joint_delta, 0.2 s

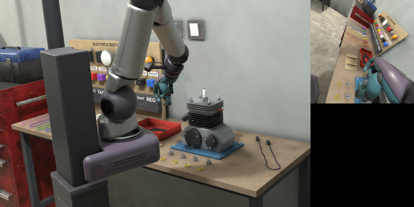R joints 67 23 88 131 19 34 -79, 324 168 1014, -1 0 -100, 13 99 0, 21, tips 17 22 106, 17 72 107, 6 43 74, -10 40 66, -21 39 60. Torso joints 695. Base. Camera -523 -1169 1451, 50 82 -26, 84 -54 -7

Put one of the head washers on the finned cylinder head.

R323597310565453326465501t500500500i500500500m500500501r500500500l500500500 B500500500
